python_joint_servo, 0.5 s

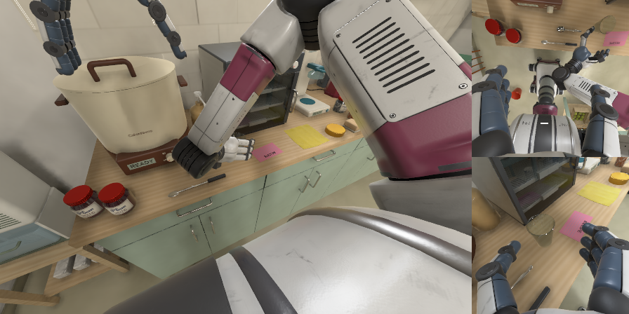R joints 128 8 42 122 71 92 65, 526 -209 123, 58 -64 -50, -74 -67 0, 97, tips 0 -58 145, 23 57 146, 0 57 146, -23 57 146. L joints 152 4 62 69 -30 -97 144, 460 -5 417, 0 0 -100, 0 -100 0, 126, tips 0 76 145, 23 -74 147, 0 -74 147, -23 -74 147. Torso joints 221. Camera 140 -34 468, 65 -30 -70, -42 -91 0
right.servo_j([2.238, 0.142, 0.738, 2.124, 1.247, 1.605, 1.136])
right.gripper.move(0.097)
right.move_thumb(0.000, -0.058, 0.145)
right.move_index(0.023, 0.057, 0.146)
right.move_middle(0.000, 0.057, 0.146)
right.move_ring(-0.023, 0.057, 0.146)
left.servo_j([2.652, 0.067, 1.086, 1.207, -0.524, -1.686, 2.509])
left.gripper.move(0.126)
left.move_thumb(0.000, 0.076, 0.145)
left.move_index(0.023, -0.074, 0.147)
left.move_middle(0.000, -0.074, 0.147)
left.move_ring(-0.023, -0.074, 0.147)
torso.move(0.221)

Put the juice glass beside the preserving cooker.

right.servo_j([2.136, 0.196, 0.594, 2.007, 1.012, 1.458, 1.067])
right.gripper.move(0.086)
right.move_thumb(0.000, -0.053, 0.145)
right.move_index(0.023, 0.050, 0.146)
right.move_middle(0.000, 0.050, 0.146)
right.move_ring(-0.023, 0.050, 0.146)
